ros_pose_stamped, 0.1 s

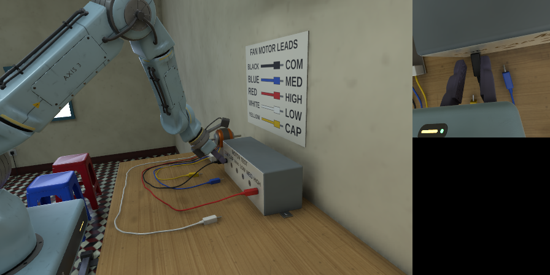R 591 244 59, 65 1 -76, 0 -100 -1, 23. Camera 372 -508 342, 22 94 -26, 97 -24 -7
pose: {position: {x: 0.5909, y: 0.2443, z: 0.0593}, orientation: {x: -0.938, y: 0.000, z: -0.347, w: 0.004}}
gripper: {position: 0.0227}

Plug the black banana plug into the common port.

pose: {position: {x: 0.5823, y: 0.2416, z: 0.0763}, orientation: {x: -0.938, y: 0.000, z: -0.348, w: 0.004}}
